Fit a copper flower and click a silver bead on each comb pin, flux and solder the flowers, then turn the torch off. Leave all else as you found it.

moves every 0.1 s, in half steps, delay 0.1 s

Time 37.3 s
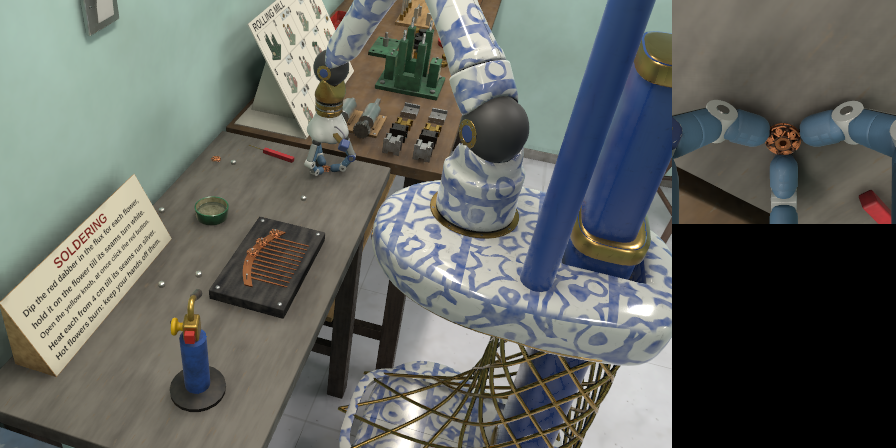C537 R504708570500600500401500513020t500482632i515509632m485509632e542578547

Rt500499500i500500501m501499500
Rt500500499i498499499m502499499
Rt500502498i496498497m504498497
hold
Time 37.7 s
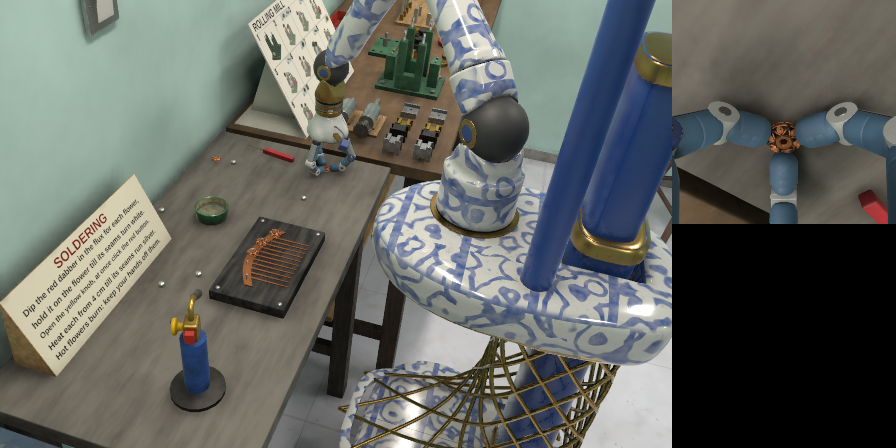C537 R504708570500600500401500513018t500483632i514508632m486508632e542578547

R500494500t500503499i496498498m504498498
R496482498m503499499
R485476481500498500500
R466480456500496500500m503498499e487486477
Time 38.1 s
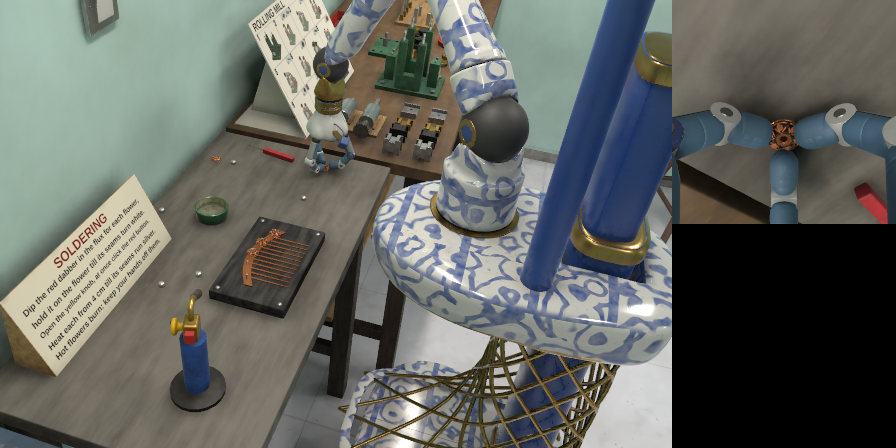C537 R503705568500600500401500512016t500483632i514508632m487508631e543576545

R450486433500494500500i496497498e473488470
R442488423500494500500e462490464
R438486419500494500500e458492462
R436486416500492500500
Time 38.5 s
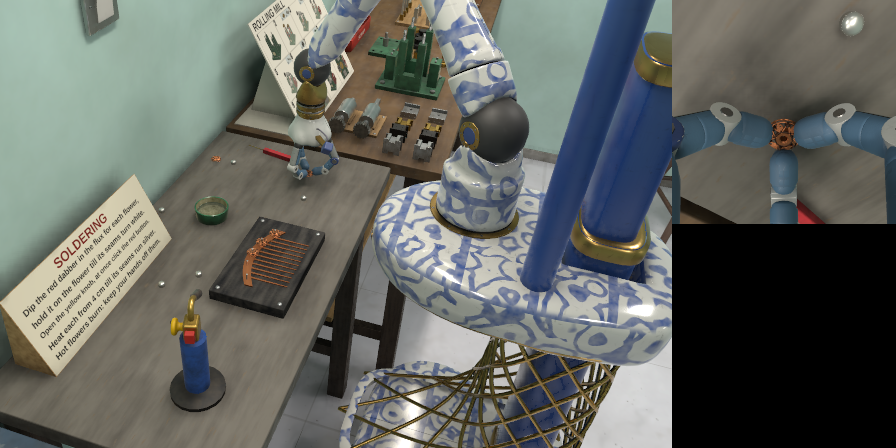C537 R491702553500600500400500508016t500483632i513508632m487507632e535574537

R440488415500492500500
R444488414499494498500
R449488410499494498500
R455488408500494500500
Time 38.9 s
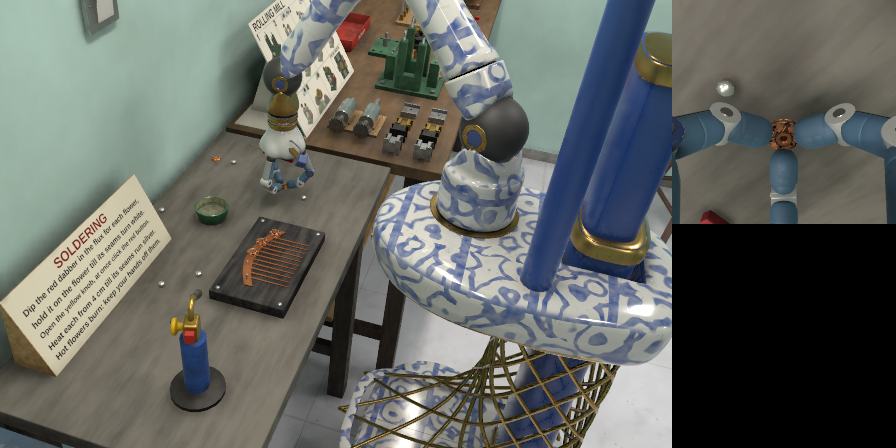C537 R478700534501600500400501503016t500483632i513508632m487507632e527573528

R462486404500494500500
R471486402498492501500
R479486398498492501500
R486488398500494500500
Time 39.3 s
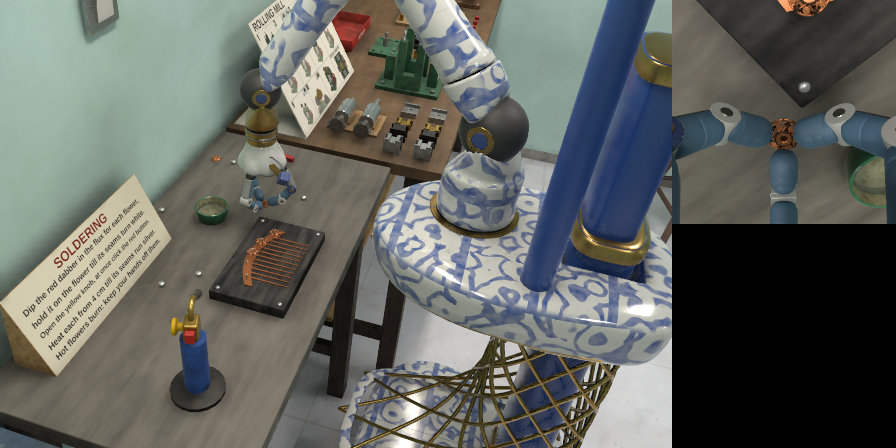C537 R472697515500600500400500498016t500483632i513508632m487507632e522571520

R490488397500494500500
R493488397500492500500e489494455
R494488399500492500500i497496497m503498498
R494488404498494501500
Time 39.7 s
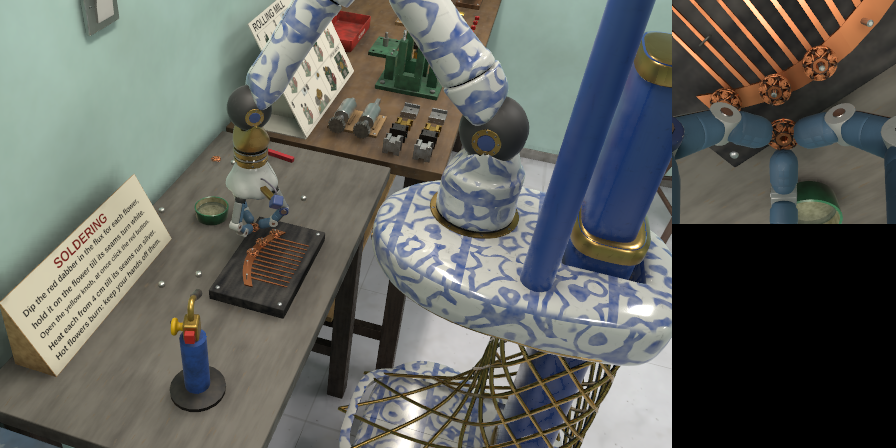C537 R470695493500600501400500493016t500483632i513508632m487507632e519569509

R495490419498496501500
R496492441
R498496466499498498500
R499498486
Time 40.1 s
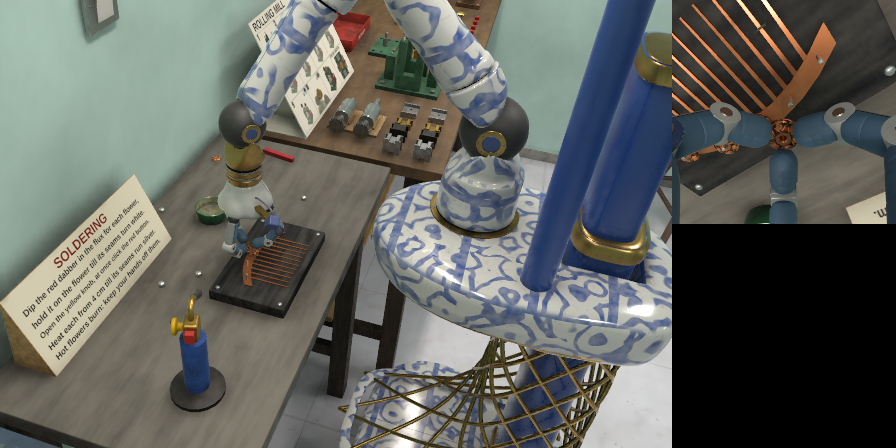C537 R468693477500600500400500491016t500483632i514507632m487507632e517569499

hold
hold
R502516499
R502532499
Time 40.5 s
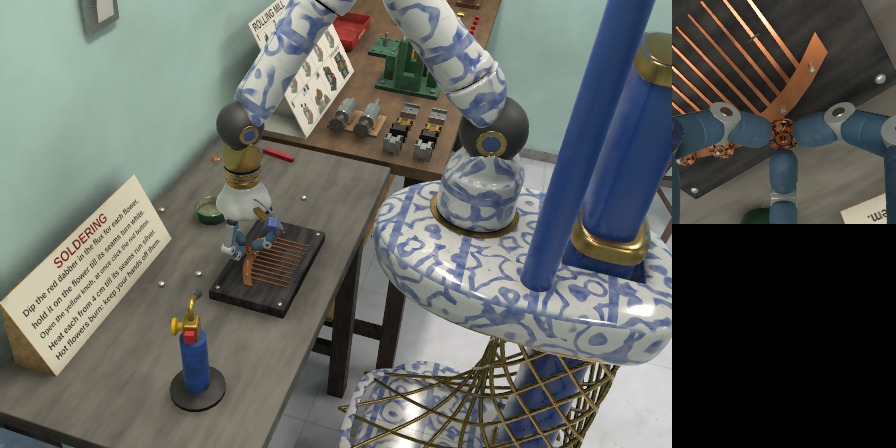C537 R468693476500600500400500490016t500483632i514507632m487507632e517569500

R502534499
R502526499
R500520500
R500518500
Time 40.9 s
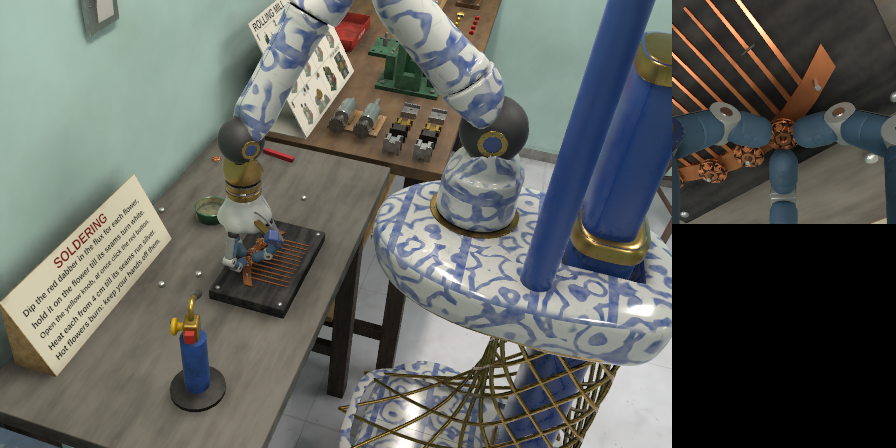C537 R469700476501600500400501490016t500483632i514507632m487507632e512573498

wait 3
Rt500502499i498498499m502498499
Rt500501500i499499500m501499500
Rt500499500i501500500m499500500
R500502500t500498500i501501500m499501500
Rt500497500i502501500m498502500
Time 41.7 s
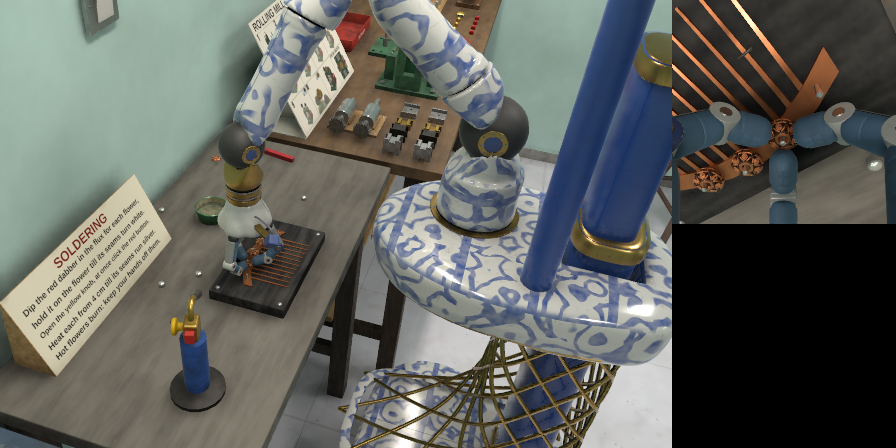C537 R469701476501600500400501490017t500482632i514507632m487507632e512574498

Rt500497500i503502500m497502500
Rt500495500i506503500m494503500
Ri505503500m495503500
Ri503503500
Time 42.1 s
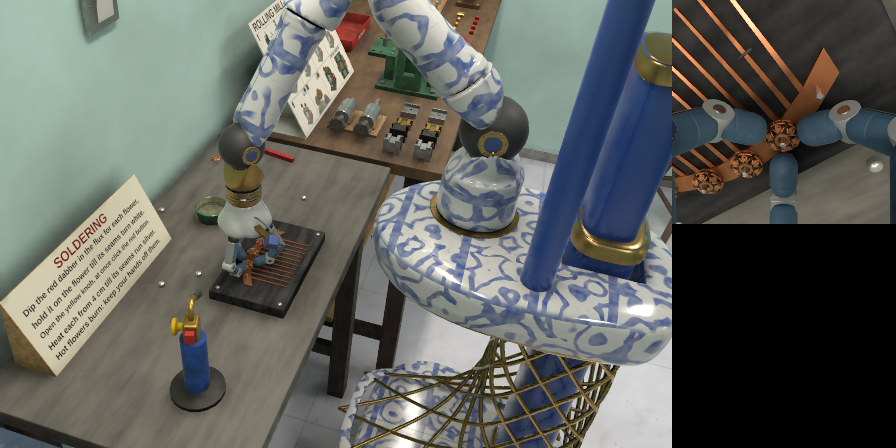C537 R469702476501600500400501490027t500478633i518509632m482510632e512574498

Rm498502501
R500496500
R500476500
R499458506i501500501
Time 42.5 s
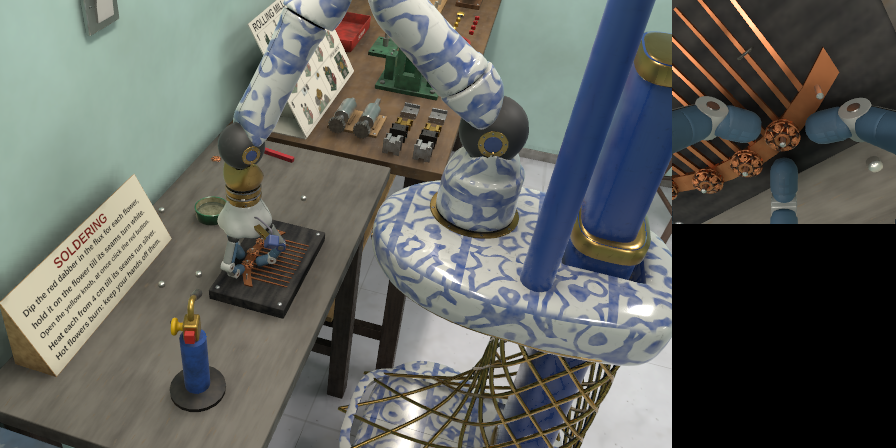C537 R469701476501600500400501490032t500476633i520512632m480512633e513573498

R494456536
R486466571500502500500
R481484593500504500500
R480500605500506500500
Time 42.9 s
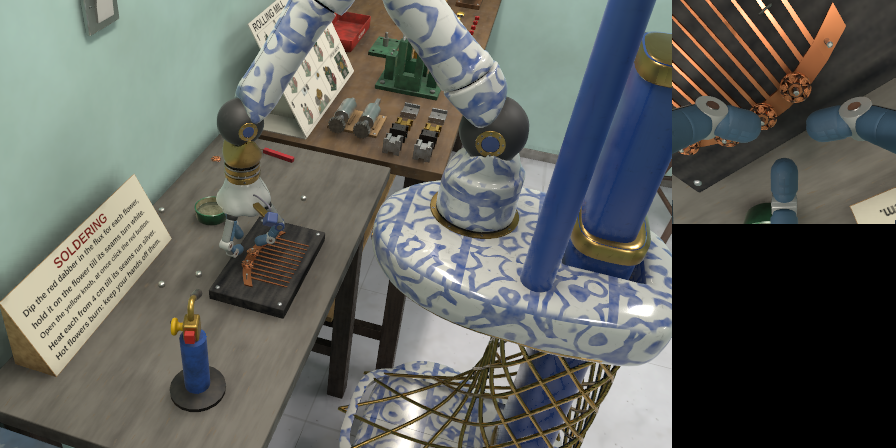C537 R467693486500600500400500491032t500476633i521512633m480512633e518570506

R478510609
R478510609501504502500e501520558
R478510609501504502500
R478508609500504500500
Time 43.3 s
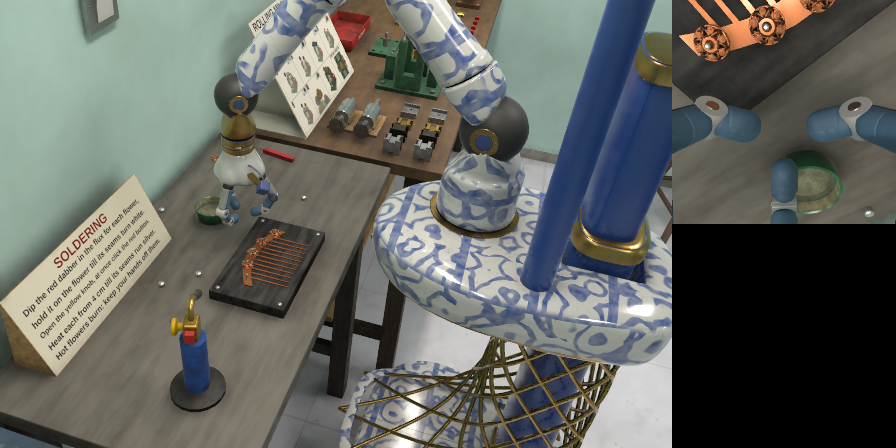C537 R463694507500600500400500494032t500476633i521512633m480512633e518573515

R478510609500506500500
R480510607501506502500
R480510607501504502500
R478508609501504502500
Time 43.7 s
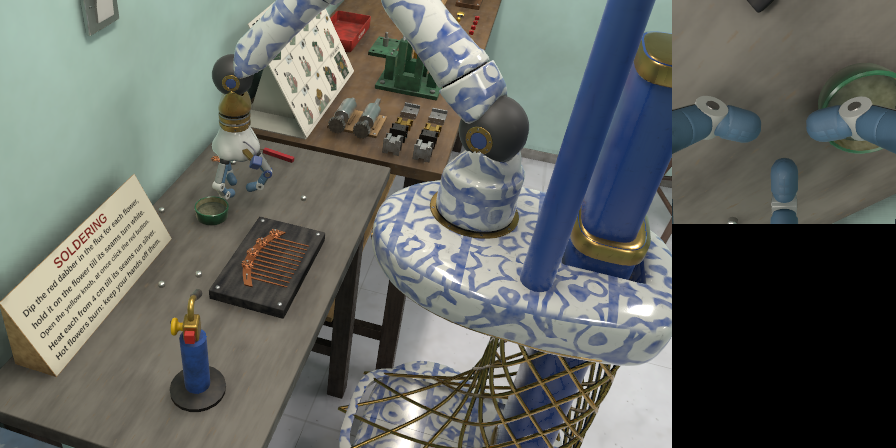C537 R458696533500600499400500498032t500476633i521512633m480512633e518581529

R478510612501504502500
R478510609501506502500
R480510602
R481508596501504502500
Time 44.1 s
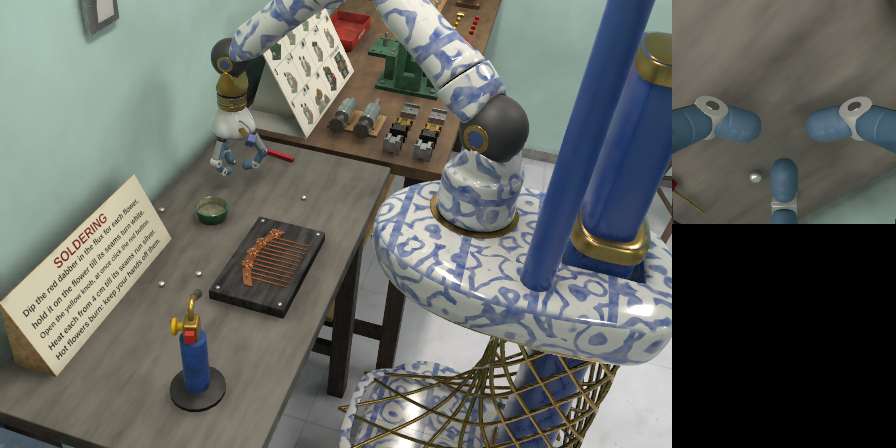C537 R454698556500600499400500502032t500476633i521512633m480512633e517591539

R485506577
R489504550503502500500
R495502525503502500500
hold
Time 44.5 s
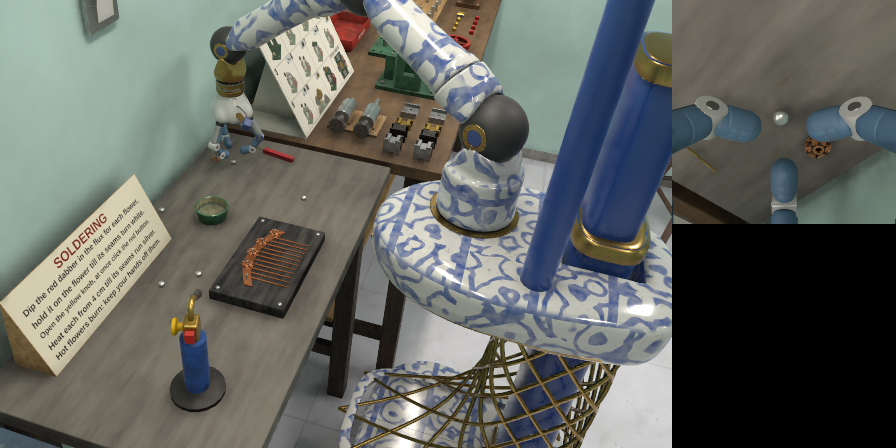C537 R451699571500600500400500504032t500476633i521512633m480512633e516598543

hold
hold
hold
R500512497
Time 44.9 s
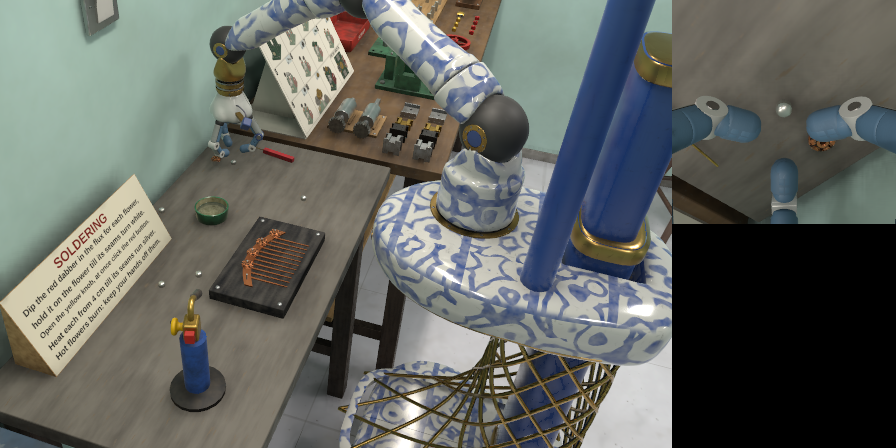C537 R451699571500600500400500504032t500476633i521512633m480512633e516597543

R500524497
R500530497
R502530496
R500526497
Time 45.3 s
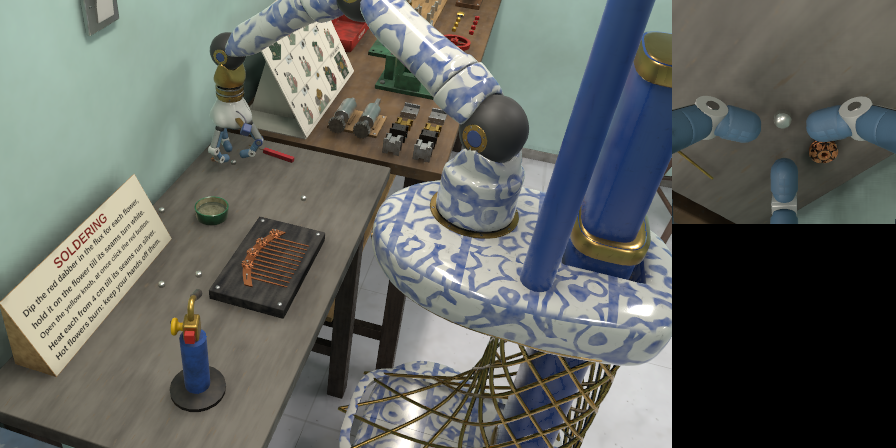C537 R451704571500600500400500504032t500476633i521512633m480512633e515599543

R500518500
R500510500
hold
hold
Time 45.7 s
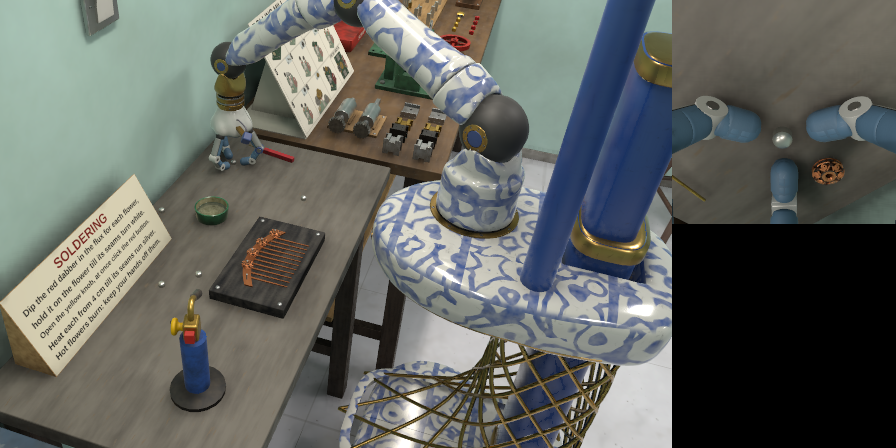C537 R451708571499600500400499504032t500476633i521512633m480512633e514602544

Rt500505500i495498500m504497500
hold
Rt500505500i495498500m504497500
Rt500504500i496497500m504498500
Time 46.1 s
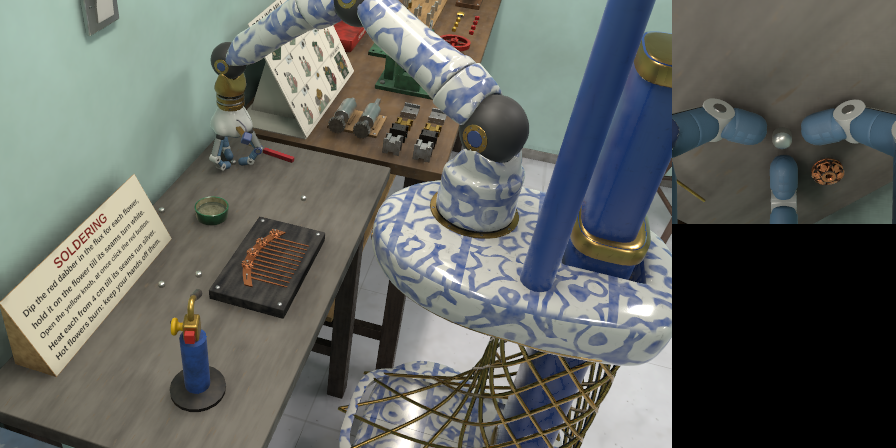C537 R451708570499600500400499504023t500481632i516510632m483509632e514602544

Ri496497500m504498500
Rt500503500i496497500m504498500
Rt500504500i496498500m504498500
Rt500504500i496498500m504498500
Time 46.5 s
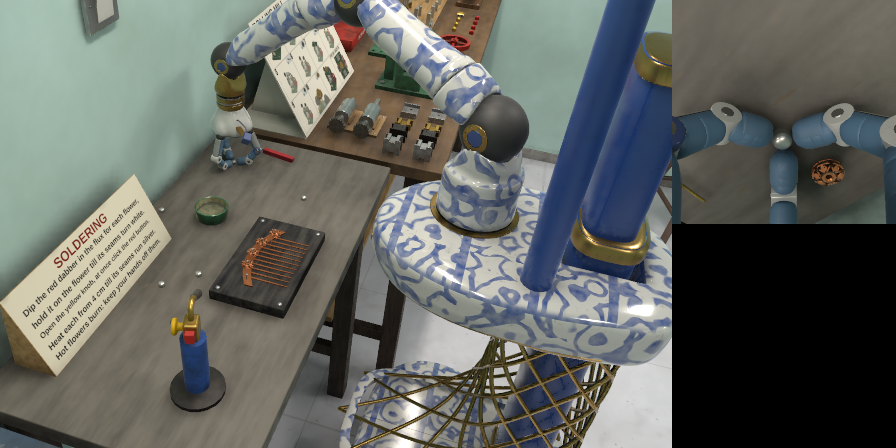C537 R451708570500600500400500504013t500485632i512507632m488507632e514602544

Rt500504500i496498500m504498500
Rt500502500i498499500m504498500
Rt500502498i496498497m504498497
Rt500506495i491495492m509495492
Rt500509493i487492489m513493489
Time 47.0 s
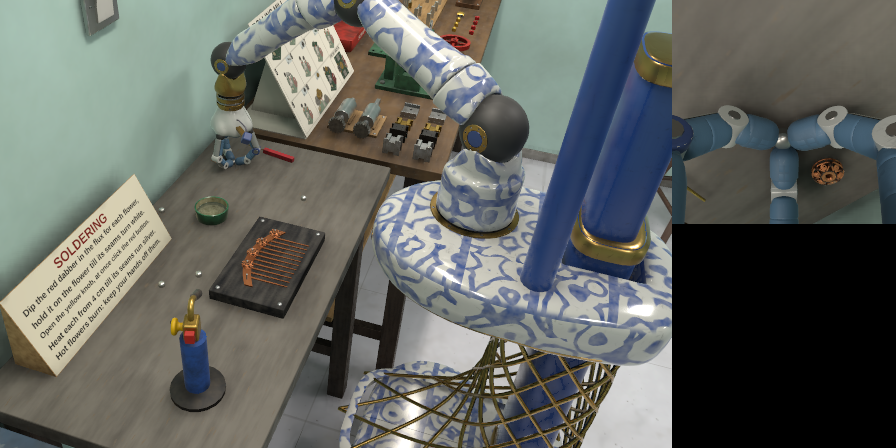C537 R451708570500600500400500504007t500488632i510505632m491506632e514602544

Rm512493490
R502494499e507498505
R500482497m511493491
R508476481500496500500
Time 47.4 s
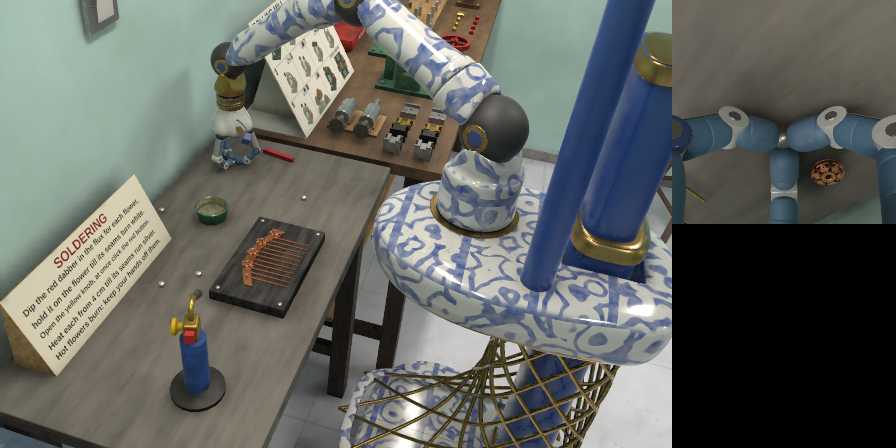C537 R451707570500600500400500504007t500488632i510505632m491505631e515602544

R520476452500492500500
R530480429500488500500
R534482415499486498500
R537482410499484498500
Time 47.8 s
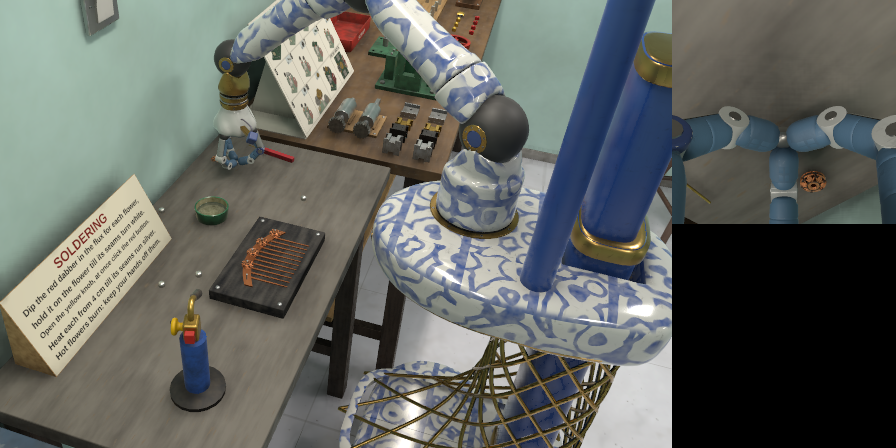C537 R455702559499600501400499497007t500488632i510505632m491505631e518590539

R539482406499482498500
R539484406499484498500
R537484407499484498500
R537482407499484498500
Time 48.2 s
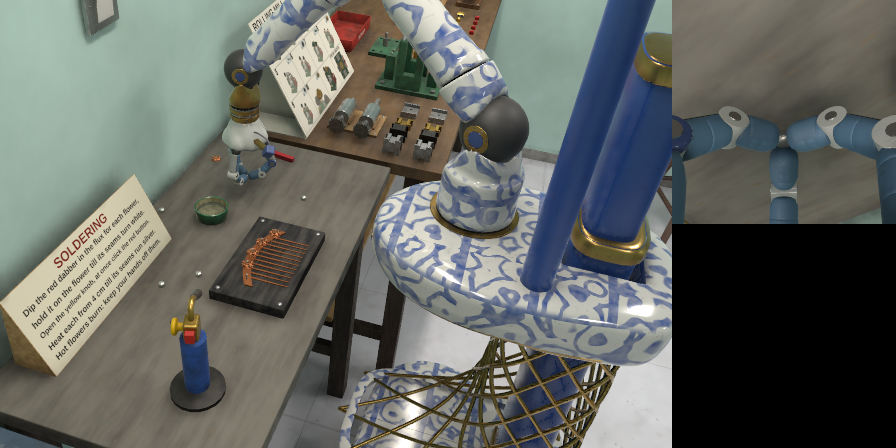C537 R463699539499600501401500485007t500488632i510505632m491505631e521578530

R539482409499484498500
R537484410499484498500
R536484408499484498500
R537484410499484498500
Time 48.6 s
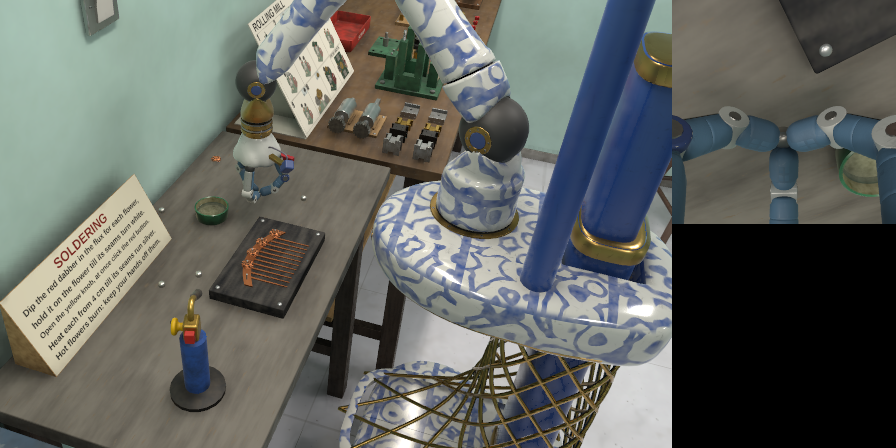C537 R471696519500600501404500473007t500488632i510505632m491505631e524570520

R535484414499486498500e513476469
R528488430499488498500e511482475
R519492451497490500500e505488481
R511496470e503492487
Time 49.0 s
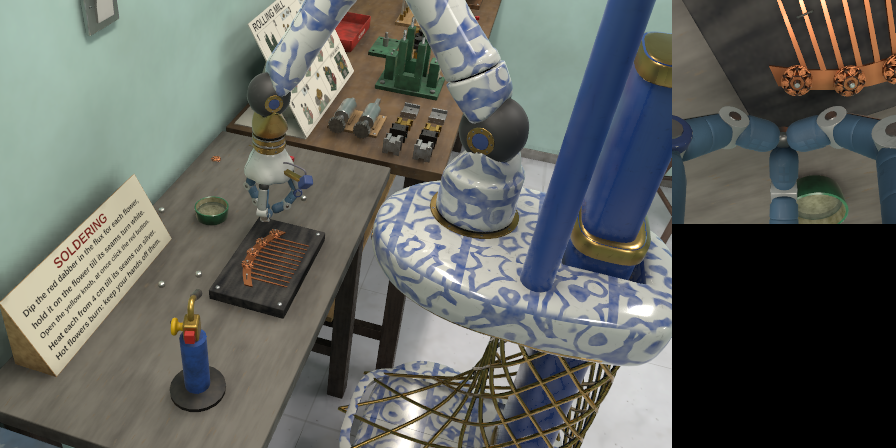C537 R478693502500600501407500464007t500488632i510505632m491505631e526566514

R505498488499498498500e500498497
hold
Ri487492488m511494492
hold
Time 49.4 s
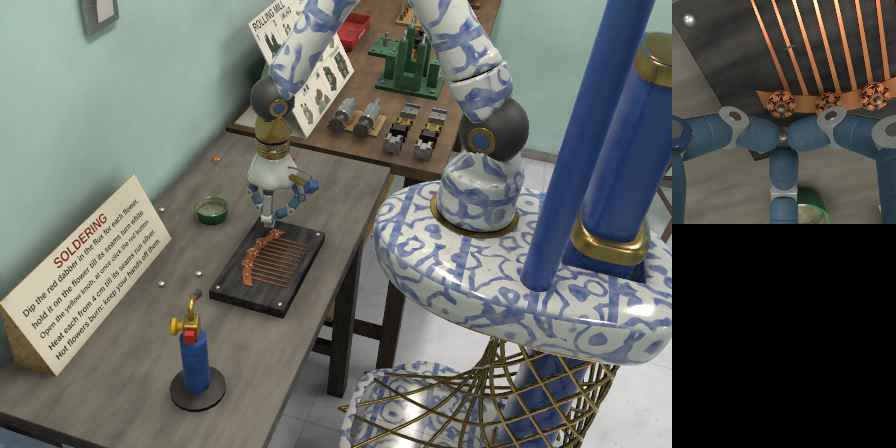C537 R479692500500600500407500462007t500488632i510505632m491505631e526566513

R502506499
R504518499
R504526499
R504526499
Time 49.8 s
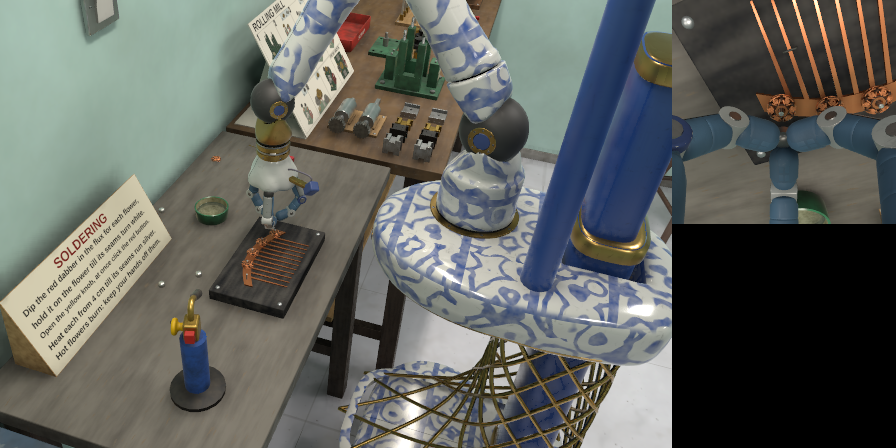C537 R479695500500600500407500462007t500488632i510505632m491505631e524567513

R503522500
R500516500
R500510500
hold
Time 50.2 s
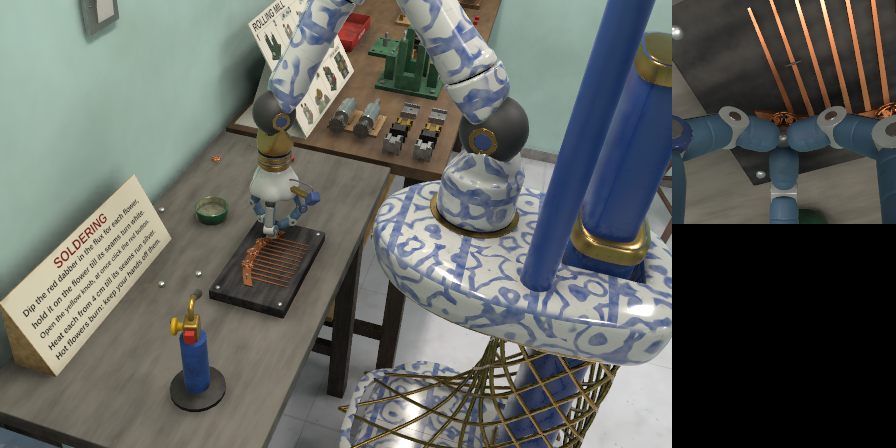C537 R480699500500600500407500462007t500488632i510505632m491505631e522569513

hold
R500508500t500510493i485490486m513493490
R500516500t500512492i483489484m515492488
R500520500
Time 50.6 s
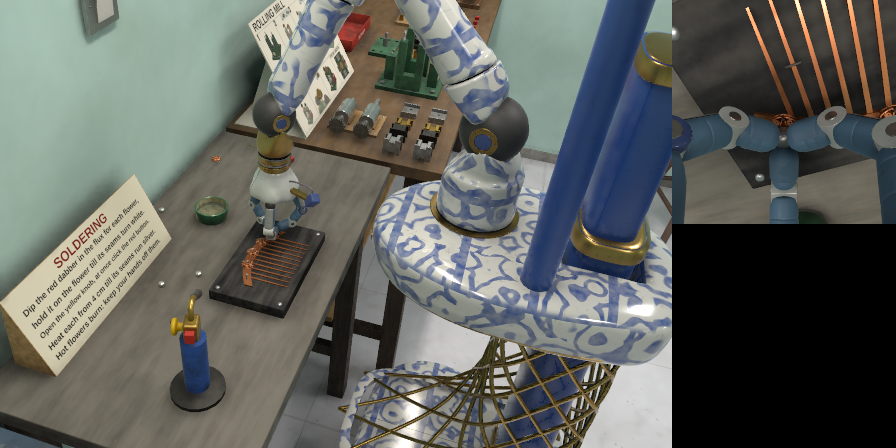C537 R480700500500600500407500462007t500488631i510505632m491505631e521569513

R500524500t500512491i483490485m516491486
Rt500512492m516491487
R502520499
R502512499
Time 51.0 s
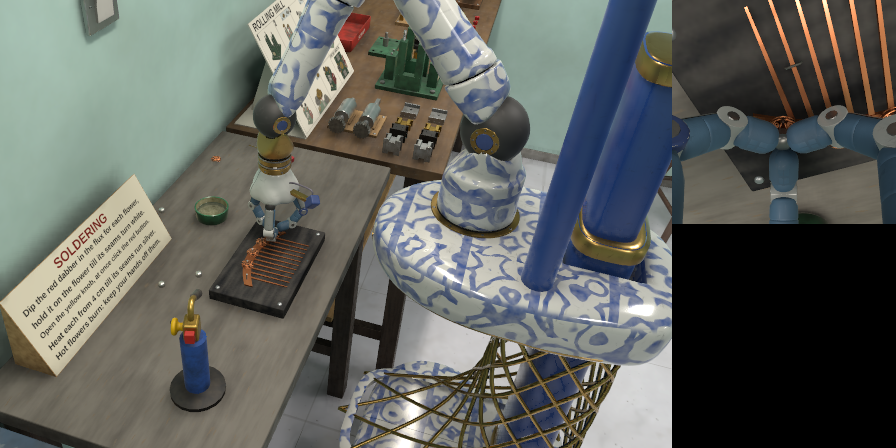C537 R479701500500600500407500462007t500487630i510505630m491505629e521570513

R502504499
R502498499
R502494499
R502494499
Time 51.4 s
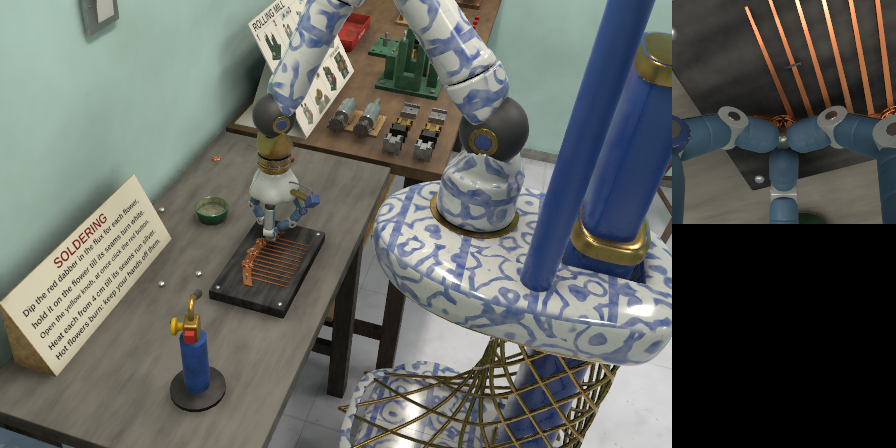C537 R480700500500600500407500462007t500488631i510505632m491505631e521569513

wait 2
Rt500507495i490495492m509495493
Rt500500499i499500500m501500500
Rt500499500i501500500m499500500
Rt500498500i502501500m499501500
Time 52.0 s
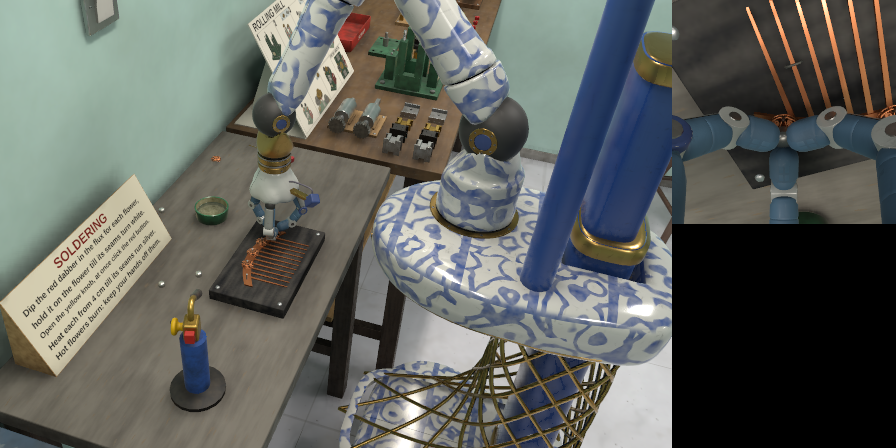C537 R480700500500600500407500462007t500488631i509505632m491505632e522569513

Rt500497500i503501500m498501499
Rt500496500i503502500m497502499
Rt500492500i508505500m492505500
Rt500491501i509505500m491505501
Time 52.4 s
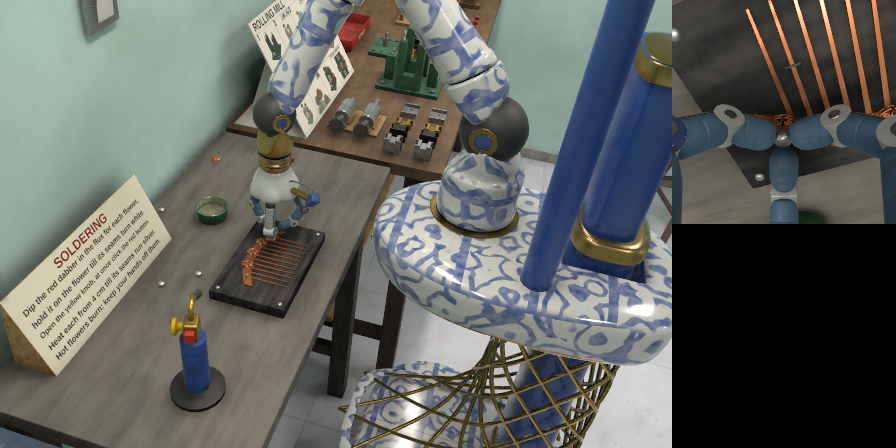C537 R480699499500600500407500462012t500485631i512506632m489506631e522569513

hold
Rm496502501
hold
hold
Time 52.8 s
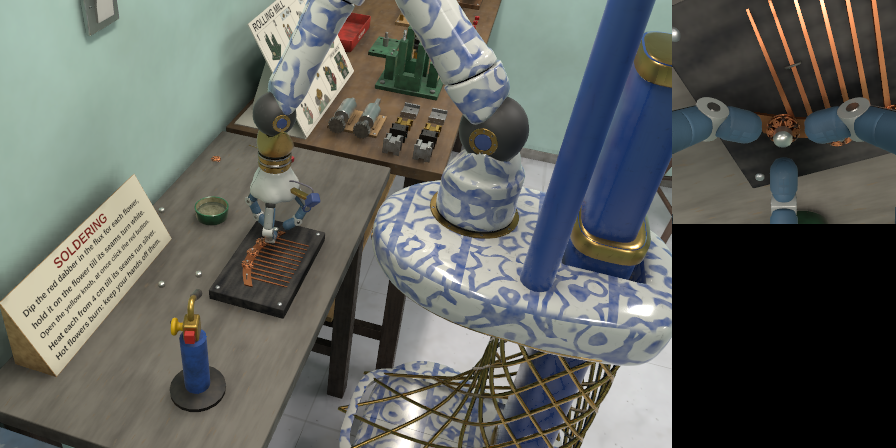C537 R480699499500600500407500462032t500476632i521511632m480511632e522569513

R498490504
R496474508500502500500
R484474528501508502500
R467488561500516503500
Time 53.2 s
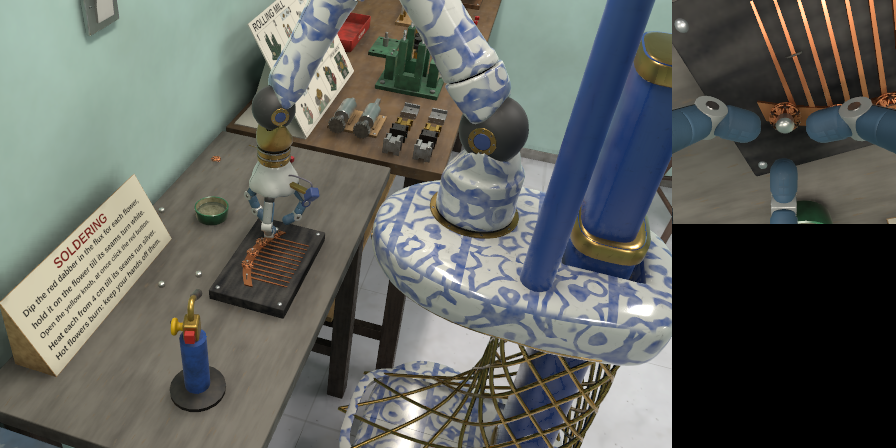C537 R478696502500600500406500465032t500476632i521511632m480512632e524567514

R454500582498522501500
R451506592498524501500
R450506593501526502500
R451506592501526502500
